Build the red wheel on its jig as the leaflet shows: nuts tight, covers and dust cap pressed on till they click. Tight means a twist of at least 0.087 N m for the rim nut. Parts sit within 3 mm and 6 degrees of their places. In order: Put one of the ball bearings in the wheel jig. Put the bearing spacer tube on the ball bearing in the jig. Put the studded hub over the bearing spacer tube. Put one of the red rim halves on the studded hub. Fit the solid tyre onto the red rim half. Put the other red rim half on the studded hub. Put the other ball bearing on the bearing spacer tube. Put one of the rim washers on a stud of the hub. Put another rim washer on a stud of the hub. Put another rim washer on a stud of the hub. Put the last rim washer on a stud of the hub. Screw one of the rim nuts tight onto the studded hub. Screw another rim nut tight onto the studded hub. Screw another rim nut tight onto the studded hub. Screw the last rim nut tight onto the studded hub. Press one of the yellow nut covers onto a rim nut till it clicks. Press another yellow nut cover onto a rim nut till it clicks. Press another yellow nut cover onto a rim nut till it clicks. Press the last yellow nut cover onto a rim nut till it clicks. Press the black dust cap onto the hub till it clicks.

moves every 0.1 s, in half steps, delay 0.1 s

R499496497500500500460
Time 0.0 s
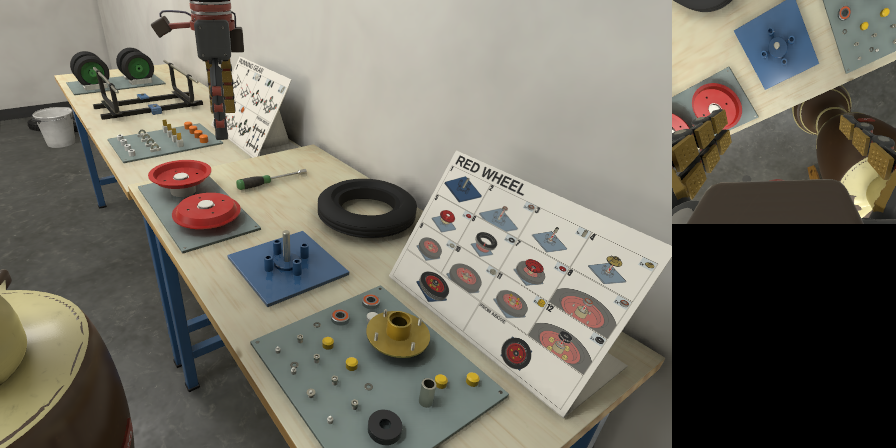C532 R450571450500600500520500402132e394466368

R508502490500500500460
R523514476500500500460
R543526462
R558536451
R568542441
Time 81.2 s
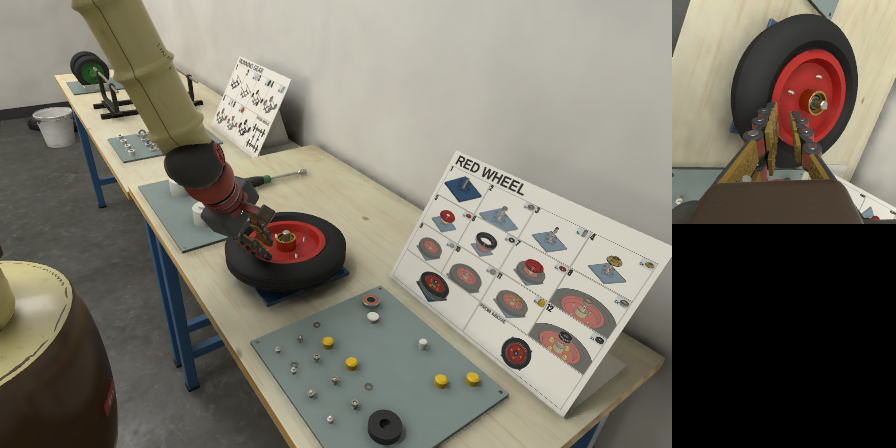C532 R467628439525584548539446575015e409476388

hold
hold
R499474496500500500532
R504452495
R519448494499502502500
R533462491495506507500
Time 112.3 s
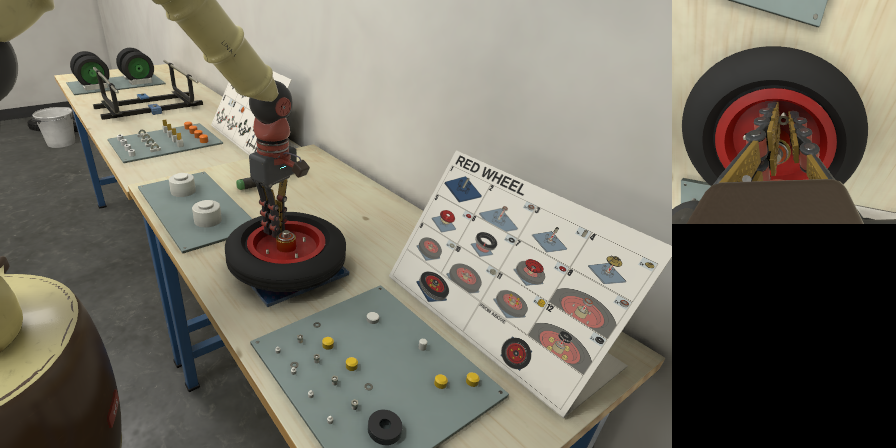C532 R470635468500600501562500578012e416491416

R499508497
hold
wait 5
R499494497
hold
hold
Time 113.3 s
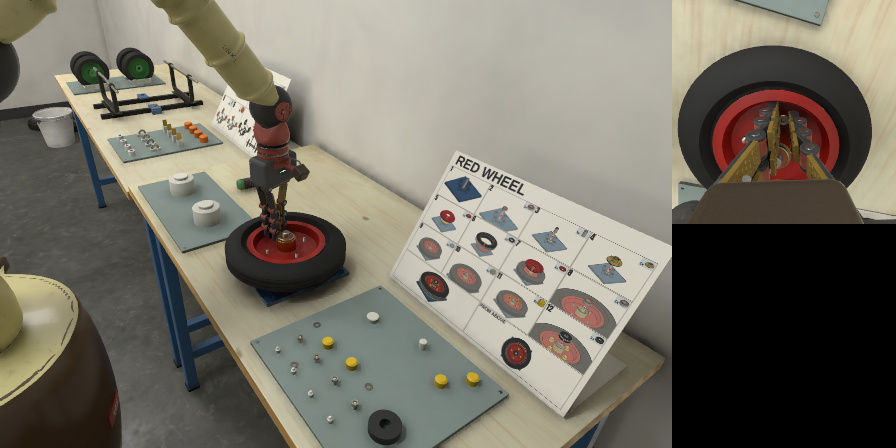C532 R470637468500600501562500578012e416492417

hold
R499496497500500500504
hold
hold
hold
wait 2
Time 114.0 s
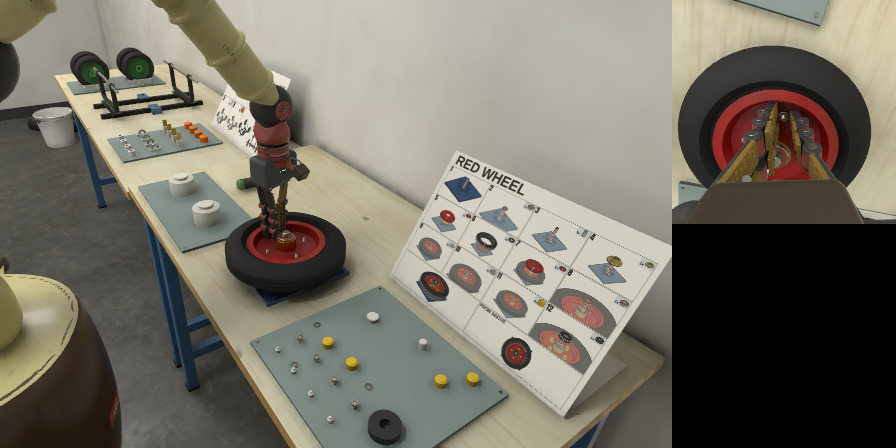C532 R470636468500600501563500578016e416492417

R499474497
R499452496500500500520
R500432487
R501430473500502500500
R505444455500512500500
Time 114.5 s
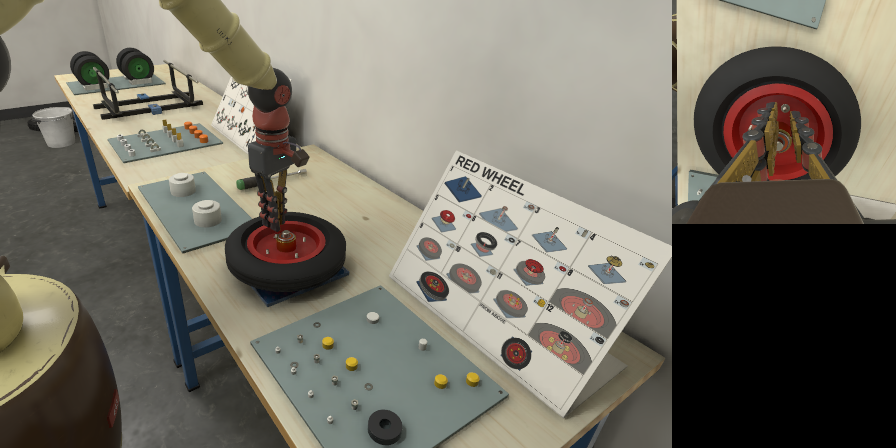C532 R470627467500600501563499578016e413488413

R506468441498524499500
R509488420498530499500
R510498406500532500500
R511504398500534500500
R512506396498534499500
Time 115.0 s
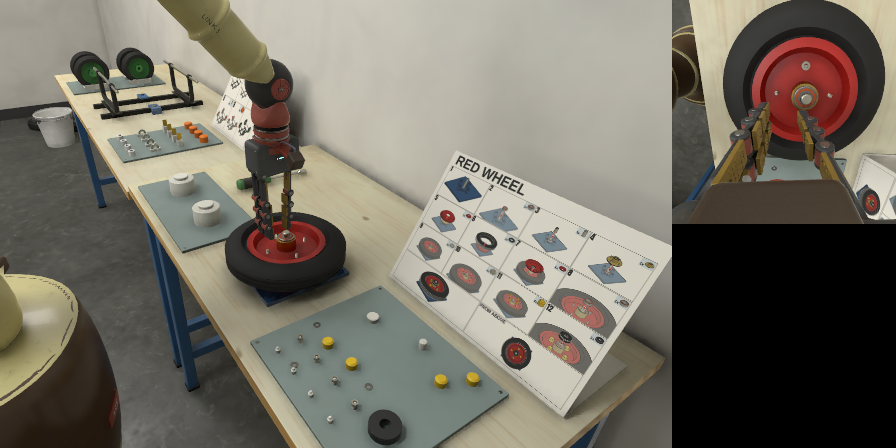C532 R472622447500600501579499561036e409482402

R511508398498534499500
R511512398498534499500
R511518398498532499500
R512522400498532499500
R512530402498532499500
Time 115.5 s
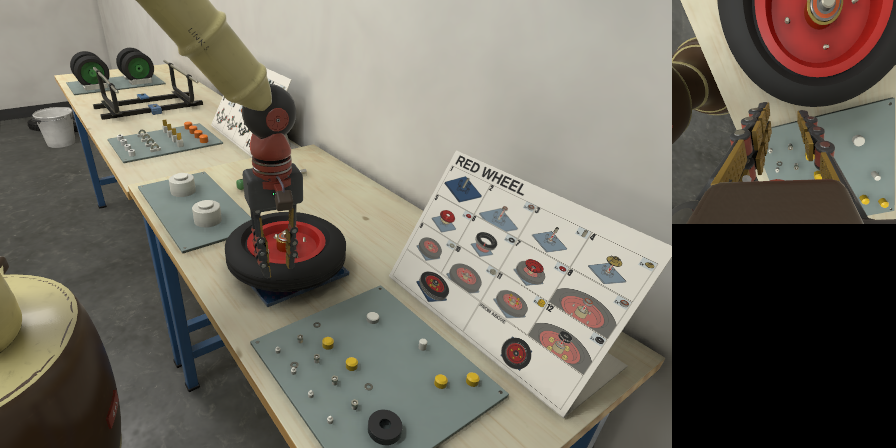C532 R476626421501600501594499534036e410480391

R511534404498532499500
R510538406498530499500
R510540412498528499500
R507540428498524499500
R504538446498518499500
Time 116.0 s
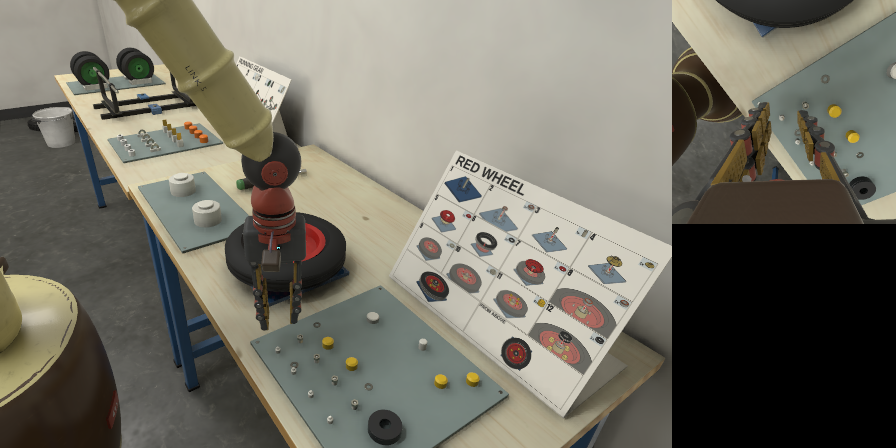C532 R479636397500600501600499507036e417482382

R503536469498510499500
R501534485
R499522496
R499506497
hold
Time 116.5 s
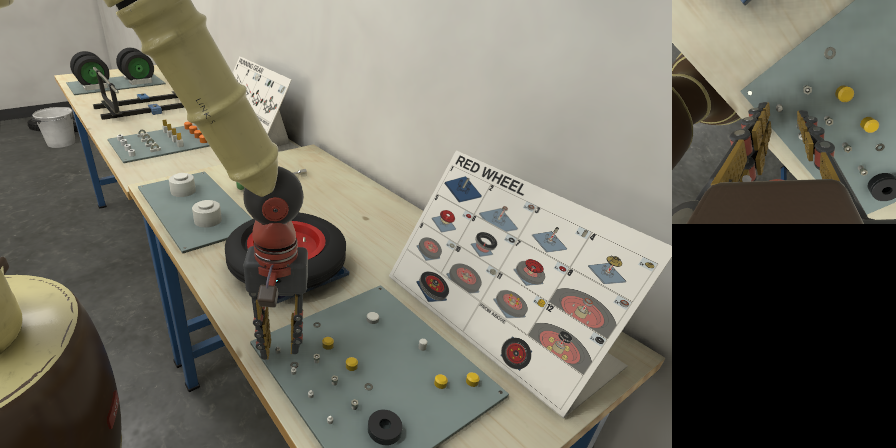C532 R480645391500600500600500501036e425487380

hold
hold
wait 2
R500498500
hold
hold
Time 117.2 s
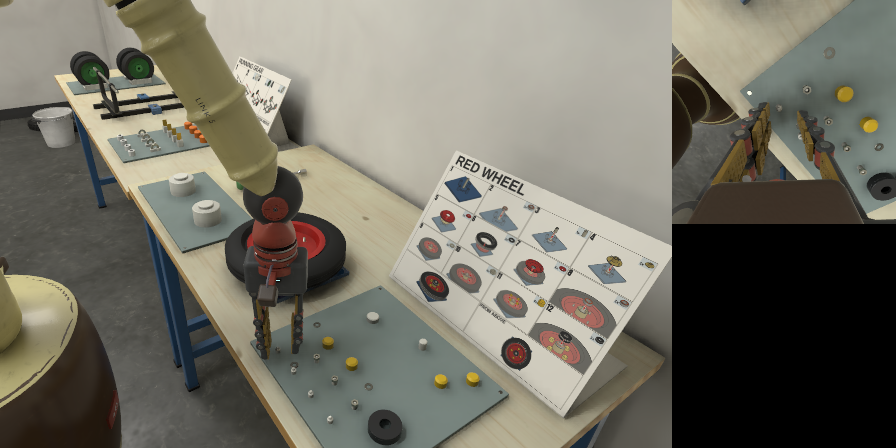C532 R480645391501600500600499501036e425487380

hold
R497508497
R497516497
R497518497
R499510497
hold
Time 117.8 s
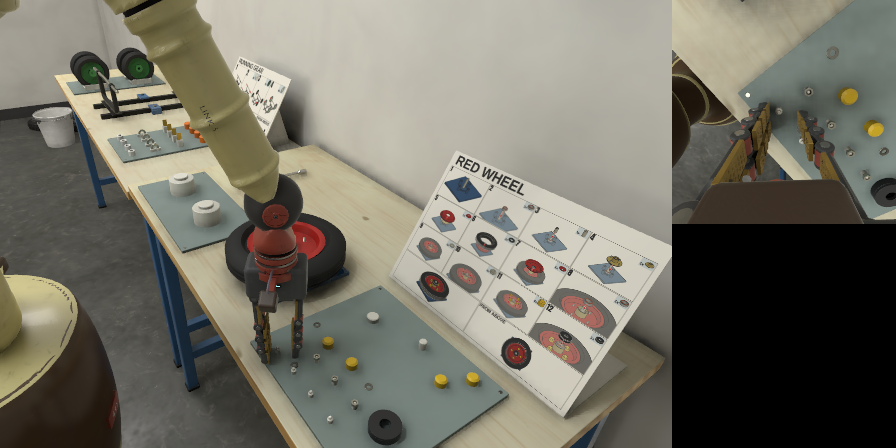C532 R480648391500600500600500501036e427489381

R498500495
R500500489
R500500483
R497500484
R498500489
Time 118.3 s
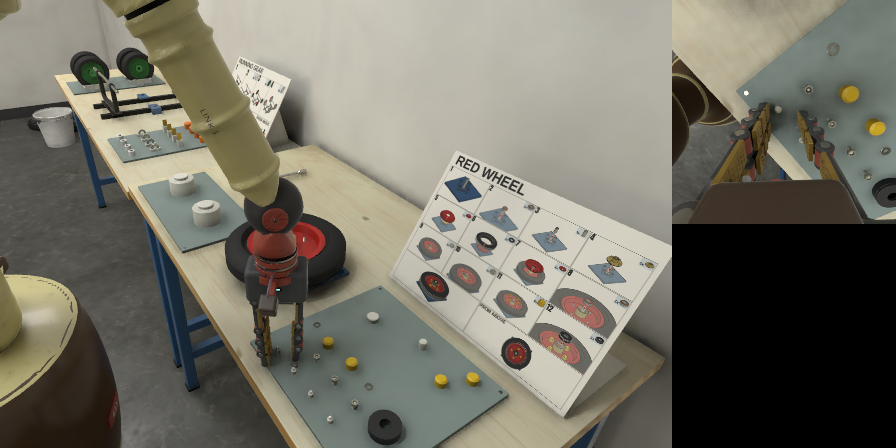C532 R480648390500600500600500501036e428489380

hold
R498500495
hold
R498498495
R498496495
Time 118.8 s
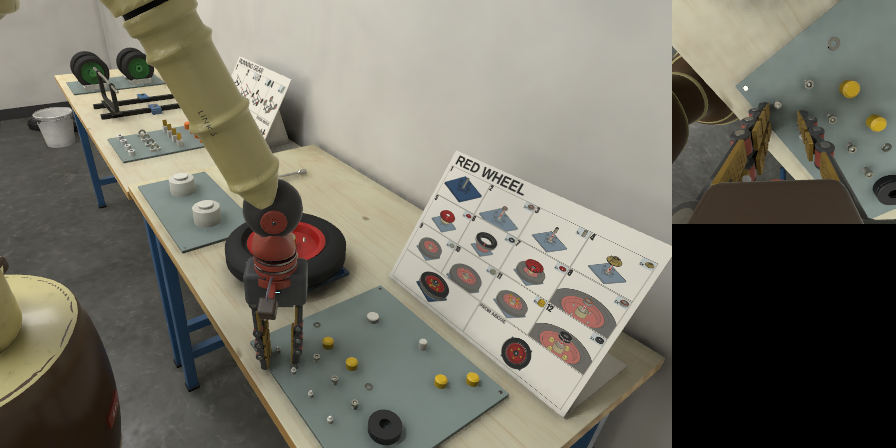C532 R480648389500600500600500501036e428489379

R498492495
R498488495
R498488493
R498490493
R497492490
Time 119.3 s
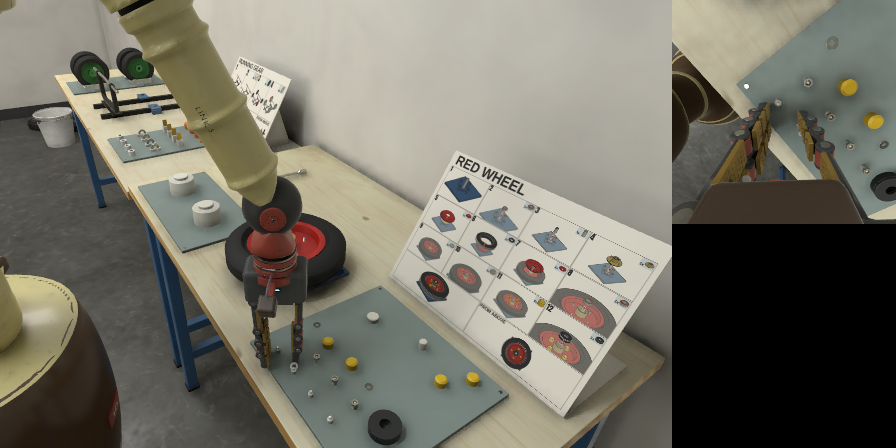C532 R480647388501600500600499501036e426488379

R497492490
R499494491
R500494494
R498496493
R499496491
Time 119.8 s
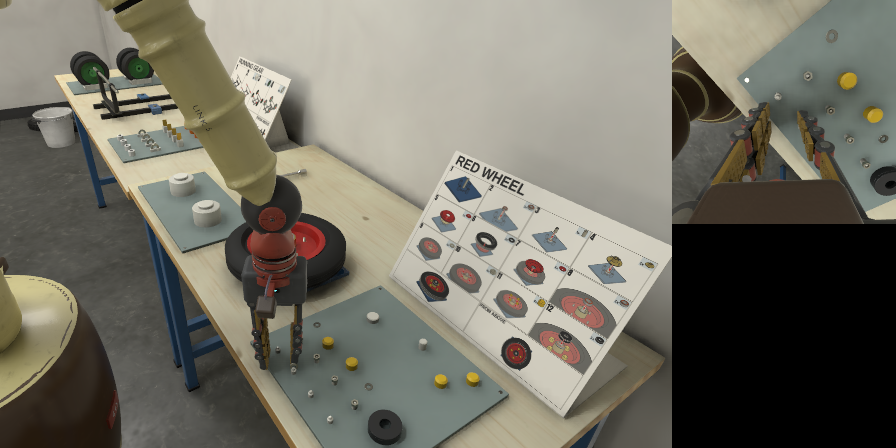C532 R480646386501600500600499501036e426487378

R499496491
R498496493
hold
R499492497
R501486496500500500484
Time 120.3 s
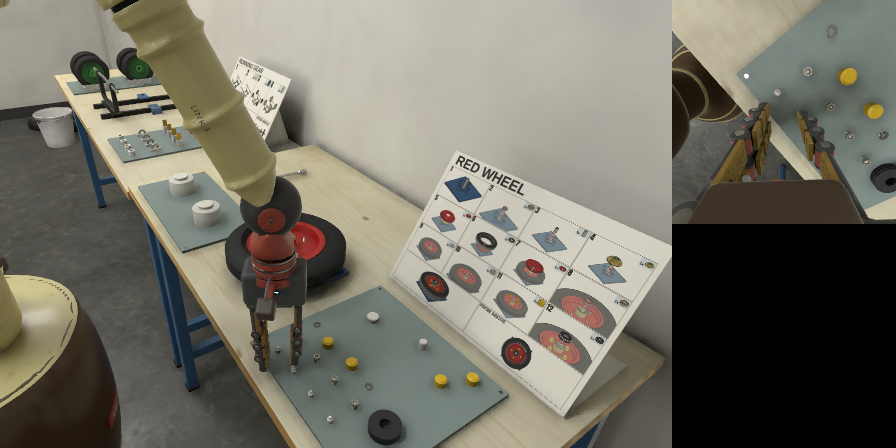C532 R480645385501600500600499501036e425487377

R522486485
R541490474
R533496478
hold
hold
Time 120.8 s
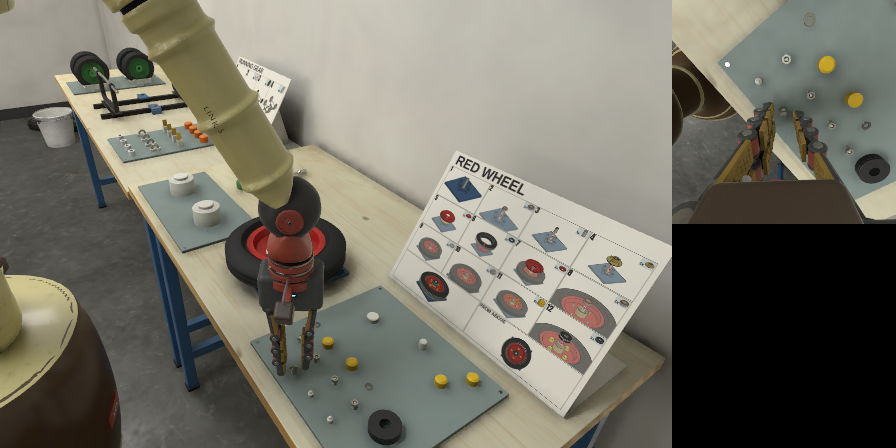C532 R487644381500600500600500501021e427488375

hold
hold
hold
R501498498
hold
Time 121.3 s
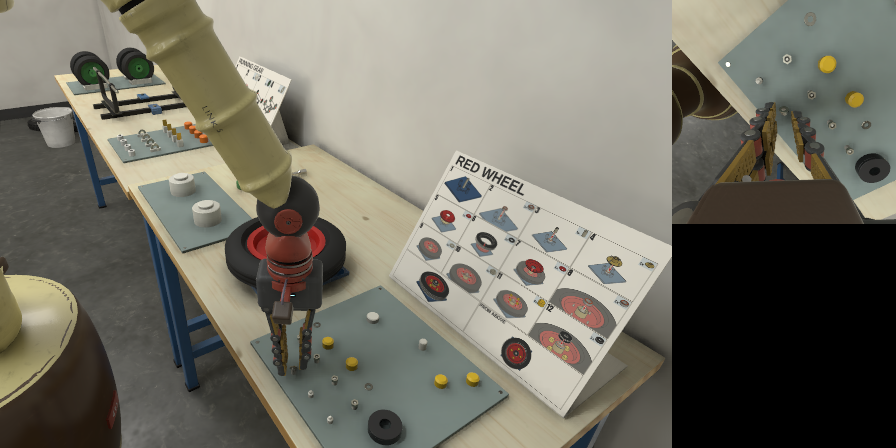C532 R486644381500600500600500501020e427488375

hold
hold
hold
R496496499
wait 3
R498502499
R500506500
R500510500500498500500
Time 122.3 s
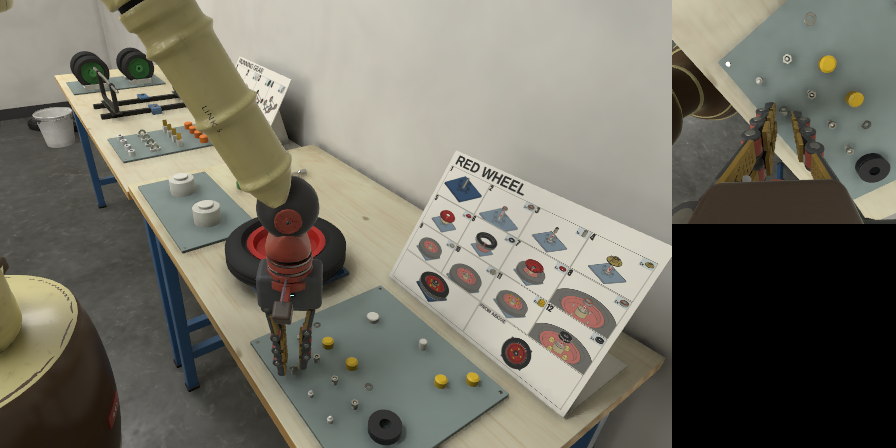C532 R486644381501600500600499501020e427488375

R498512499
R496514499
R498512499
hold
hold
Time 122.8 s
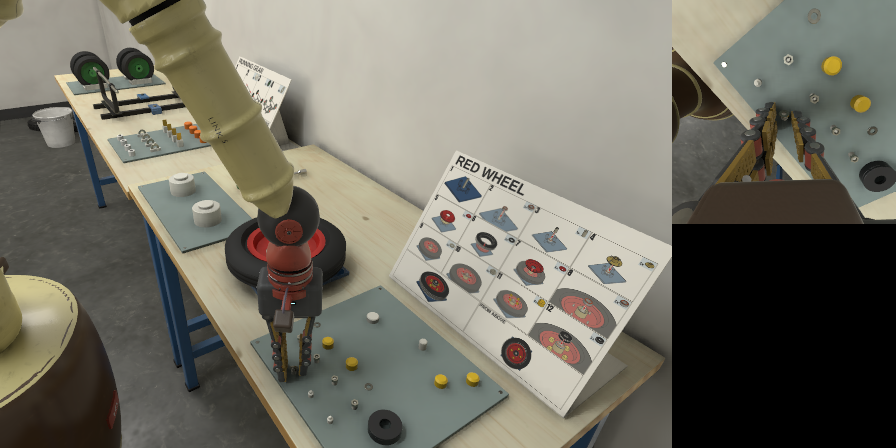C532 R486648382500600500600500502020e430490376

R498496499501500498491
hold
hold
hold
R499498497
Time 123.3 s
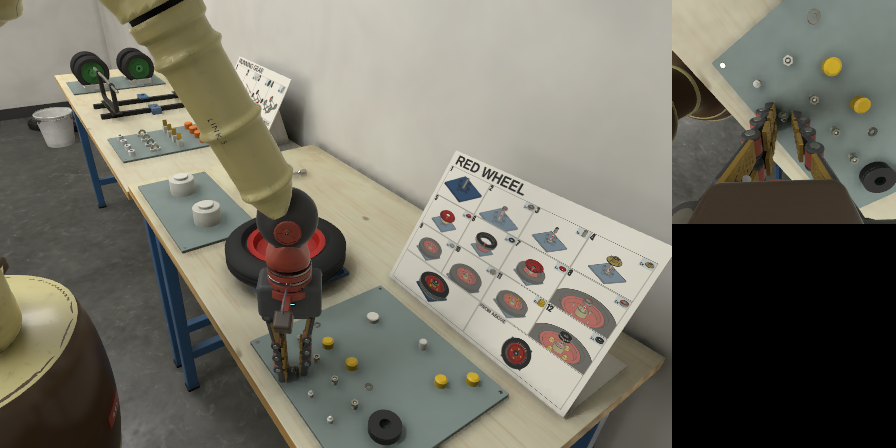C532 R486648382501600500600499502019e430490376

hold
hold
hold
R498488499
R498478499
R498476499
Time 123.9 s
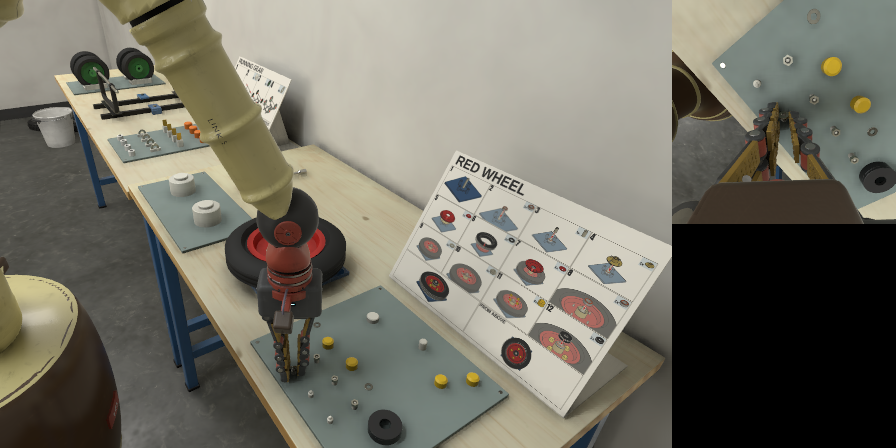C532 R486647382501600500600499502013e430490376

R498480495
R498488487
R499494478
R499502480
R499506485
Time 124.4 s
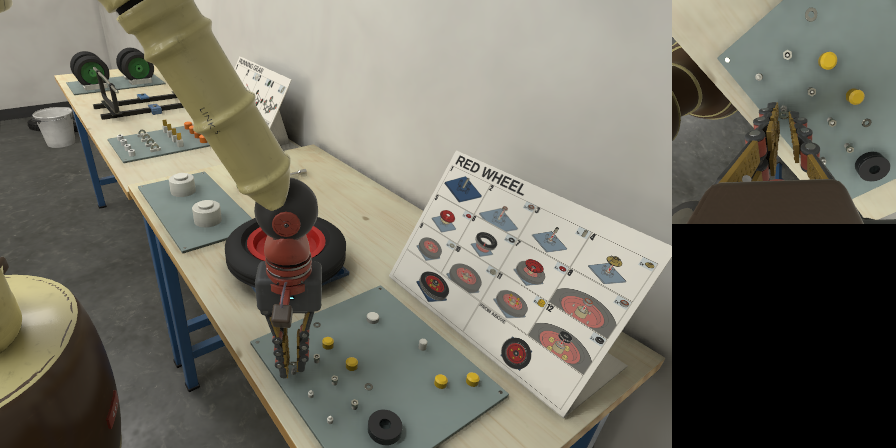C532 R486644380501600500600499502013e427488374

R498510493
R499510497
R497506501
R499500504
R498496506
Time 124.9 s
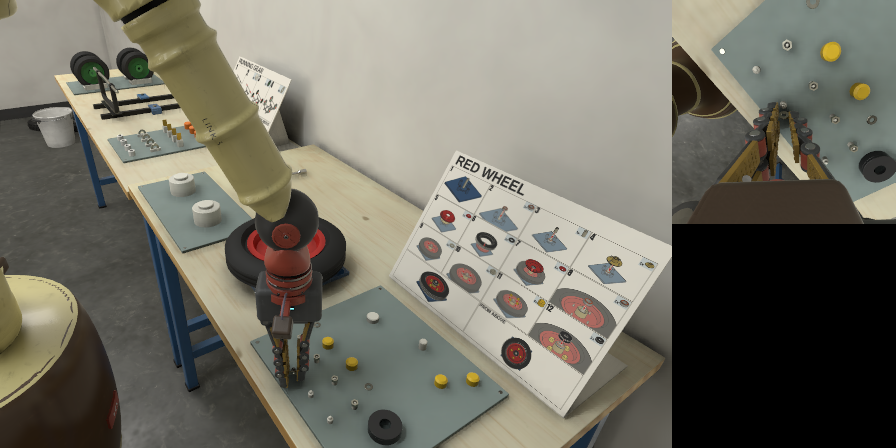C532 R486647378501600500600499502013e429489373

R497496508
R497498508
R497500508500500500497
R497500508
R498502506
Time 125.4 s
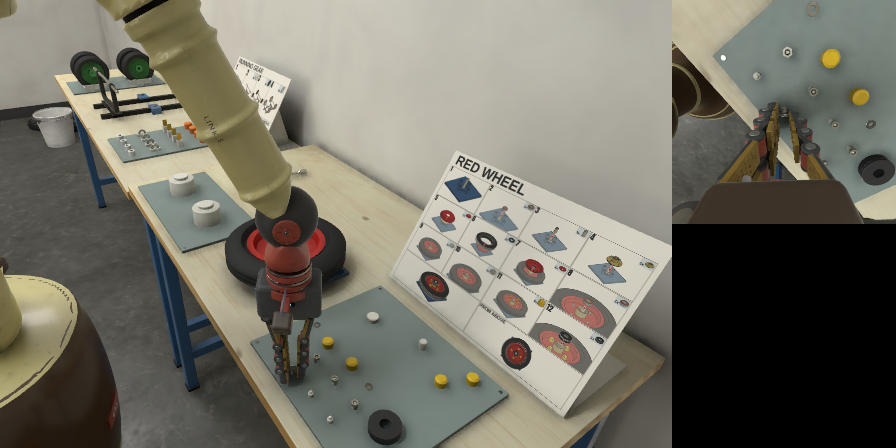C532 R486646380501600500600499502013e429489375

R499502504
R499502504
R498504506
R499504504
hold
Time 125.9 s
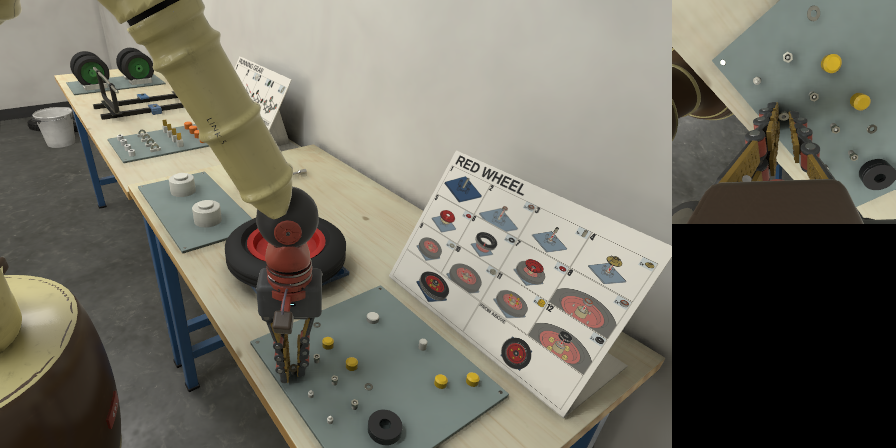C532 R486648381501600500600499502013e430490375

hold
hold
R497476501
R498452506
R498438523500498500500
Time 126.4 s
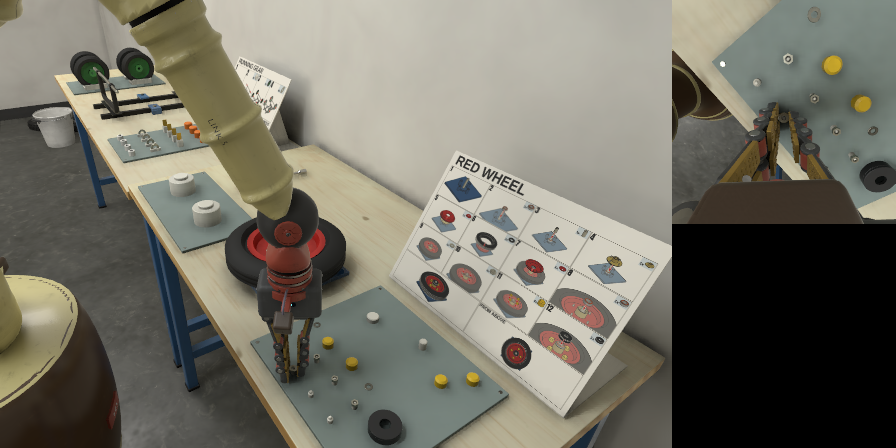C532 R486647382501600500600499502013e429490376

R495438543500494500500
R497448567500486500500
R499462587501480503500
R500470596501478503500
R501470598502480501500
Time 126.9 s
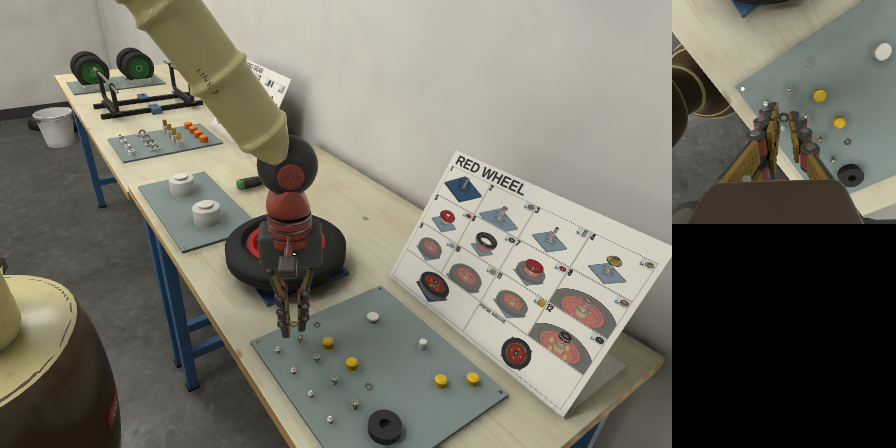C532 R486633395501600500599499511012e420484381

R497468597502480501500
R497468597502480501500
R497470597502480501500
R499470597503478499500
R500474600503478499500
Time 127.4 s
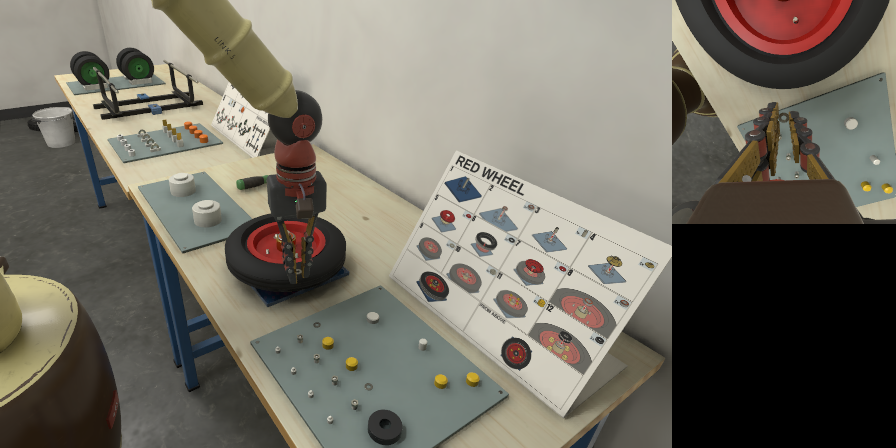C532 R486626422500600499596500529012e416484391

R498480599502480501500
R498488601502480501500
R498496599502478501500
R499502593502478501500
R499510580502478501500
